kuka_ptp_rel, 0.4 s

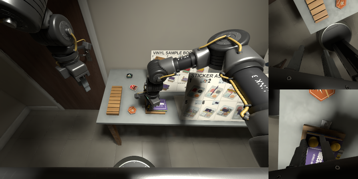R joints 97 11 -118 105 -63 0 68, 466 -97 52, 0 0 -100, 91 42 -1, 29. L joints 133 32 -110 128 -71 31 145, 410 210 311, 0 0 -100, -64 -77 1, 40. Torso joints 781. Base. Head 0 50. Camera 127 0 623, 64 0 -77, 0 -100 0

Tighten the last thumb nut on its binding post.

R: PTP_REL {A1 3.85, A2 -2.25, A3 -5.97, A4 0.48, A5 6.15, A6 2.47, A7 -48.86}
L: PTP_REL {A1 0.31, A2 0.01, A3 0.07, A4 -0.21, A5 -0.13, A6 0.42, A7 -0.20}
SET_torso({t1 -2.7})
